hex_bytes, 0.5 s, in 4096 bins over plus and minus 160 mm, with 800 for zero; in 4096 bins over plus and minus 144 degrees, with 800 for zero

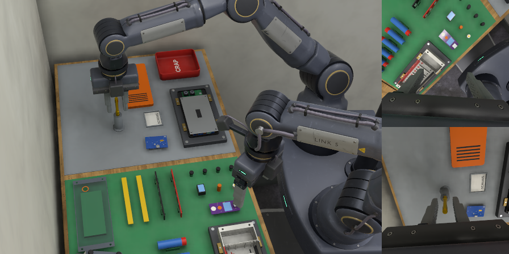R -146 988 951, 0 100 1, 98 -1 21, 30. L 169 913 656, 0 100 0, 65 0 76, 88. Base. Camera 1069, 3 74 67, 100 -4 0

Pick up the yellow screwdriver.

7FF7FF8A48027FE800BAB8038047FF800800800333800800800
